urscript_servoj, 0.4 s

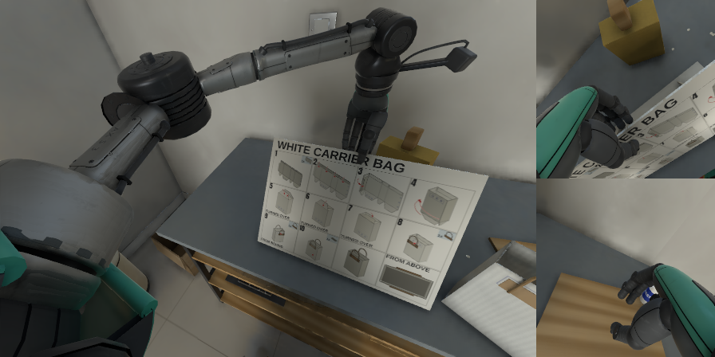R joints 74 97 -77 105 90 -26 13, 522 -450 173, 25 18 -95, 97 -4 25, 34, tips 15 22 124, 24 71 125, 6 71 125, -10 40 66, -21 39 60. L joints 108 26 -89 78 90 -91 52, 548 64 259, -46 1 -89, -89 1 46, 24, tips 15 -28 124, 21 -66 125, 5 -66 126, -13 -66 121, -28 -65 109. Torso joints 222. Base. Head 30 34. Camera 143 44 529, 63 42 -66, 50 -87 -8
servoj([1.2975, 1.6918, -1.3483, 1.8370, 1.5701, -0.4494, 0.2292]) # right
rq_move(164) # right
set_thumb([0.015, 0.022, 0.124]) # right
set_index([0.024, 0.071, 0.125]) # right
set_middle([0.006, 0.071, 0.125]) # right
set_ring([-0.010, 0.040, 0.066]) # right
set_little([-0.021, 0.039, 0.060]) # right
servoj([1.8920, 0.4456, -1.5500, 1.3601, 1.5671, -1.5941, 0.9036]) # left
rq_move(192) # left
set_thumb([0.015, -0.028, 0.124]) # left
set_index([0.021, -0.066, 0.125]) # left
set_middle([0.005, -0.066, 0.126]) # left
set_ring([-0.013, -0.066, 0.121]) # left
set_little([-0.028, -0.065, 0.109]) # left
set_torso([0.222])
set_base([0.000, 0.000, 0.0000])
set_head([0.5248, 0.5928])

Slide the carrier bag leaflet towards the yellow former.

rq_move(165) # right
servoj([1.8992, 0.4336, -1.5445, 1.3334, 1.5707, -1.6036, 0.8891]) # left
rq_move(187) # left
set_thumb([0.015, -0.026, 0.124]) # left
set_index([0.021, -0.067, 0.125]) # left
set_middle([0.005, -0.067, 0.126]) # left
set_ring([-0.013, -0.067, 0.121]) # left
set_little([-0.028, -0.070, 0.109]) # left
